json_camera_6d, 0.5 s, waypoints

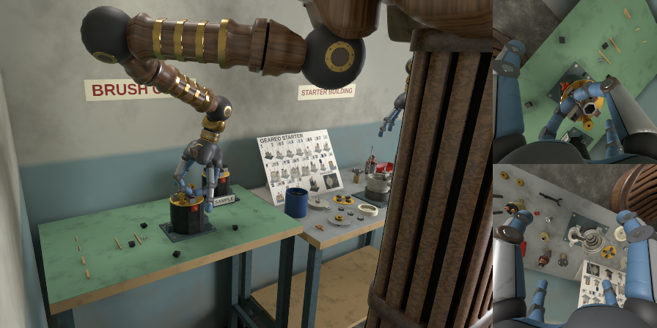R 692 -135 1500, -3 95 31, -99 2 -16, 195, tips 0 -110 179, 109 0 179, 0 109 179, -109 0 179. L -174 96 1084, -32 94 11, -79 -19 -59, 4, tips 0 11 163, 122 0 174, 0 -13 163, -121 0 175. Base. Camera 1373, 3 -95 -31
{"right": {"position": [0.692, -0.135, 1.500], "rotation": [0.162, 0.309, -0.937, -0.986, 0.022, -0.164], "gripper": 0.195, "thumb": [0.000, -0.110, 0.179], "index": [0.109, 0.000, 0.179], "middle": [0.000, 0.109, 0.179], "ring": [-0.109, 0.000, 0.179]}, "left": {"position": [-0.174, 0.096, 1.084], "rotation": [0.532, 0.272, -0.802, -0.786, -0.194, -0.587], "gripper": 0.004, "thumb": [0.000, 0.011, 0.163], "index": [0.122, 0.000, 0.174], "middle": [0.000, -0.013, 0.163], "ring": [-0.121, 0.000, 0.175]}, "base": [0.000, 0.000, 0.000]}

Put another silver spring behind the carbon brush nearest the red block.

{"right": {"position": [0.692, -0.135, 1.500], "rotation": [0.162, 0.309, -0.937, -0.986, 0.022, -0.164], "gripper": 0.195, "thumb": [0.000, -0.110, 0.179], "index": [0.109, 0.000, 0.179], "middle": [0.000, 0.109, 0.179], "ring": [-0.109, 0.000, 0.179]}, "left": {"position": [-0.174, 0.102, 1.090], "rotation": [0.532, 0.280, -0.800, -0.784, -0.194, -0.589], "gripper": 0.000, "thumb": [0.000, 0.007, 0.160], "index": [0.121, 0.000, 0.174], "middle": [0.000, -0.007, 0.158], "ring": [-0.121, 0.000, 0.175]}, "base": [0.000, 0.000, 0.000]}
